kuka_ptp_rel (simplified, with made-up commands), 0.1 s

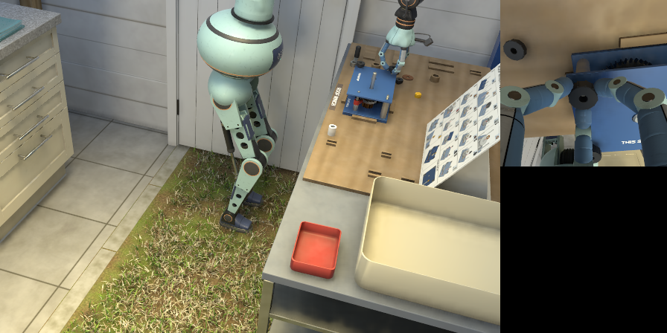R joints 15 36 92 1 47 110, 522 -145 954, 0 0 -100, -60 -80 1, 25, tips 0 -21 147, 16 11 147, -19 10 147. Torso joints 310. Base. Camera 460 -1946 1755, -18 79 -59, 96 27 8

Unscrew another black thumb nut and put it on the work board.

PTP_REL {A1 -0.01, A2 0.08, A3 -0.27, A4 0.00, A5 0.37, A6 -11.22}
GRIP(7.5)
SET_thumb({thumb_x 0.0, thumb_y 5.2, thumb_z -2.5})
SET_index({index_x -6.1, index_y -3.9, index_z -3.8})
SET_middle({middle_x 6.1, middle_y -3.5, middle_z -3.9})
